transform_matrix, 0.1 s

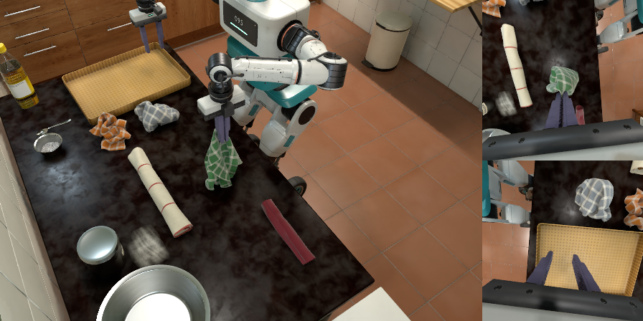R 371 -270 948, 0 0 -100, 100 -10 0, 50. L 465 339 996, 0 0 -100, -100 10 0, 4. Base. Camera 936 1050 1897, -39 -51 -77, -80 60 0
right matrix: 0.096 0.995 0.002 0.371 0.995 -0.096 0.002 -0.270 0.002 0.002 -1.000 0.948; gripper: 0.050
left matrix: -0.096 -0.995 0.002 0.465 -0.995 0.096 0.001 0.339 -0.001 -0.002 -1.000 0.996; gripper: 0.004
base: 0.000 0.000 0.000

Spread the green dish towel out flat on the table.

right matrix: 0.095 0.995 0.003 0.371 0.995 -0.095 0.002 -0.270 0.002 0.002 -1.000 0.948
left matrix: -0.096 -0.995 0.004 0.463 -0.995 0.096 -0.002 0.319 0.002 -0.004 -1.000 0.969; gripper: 0.006
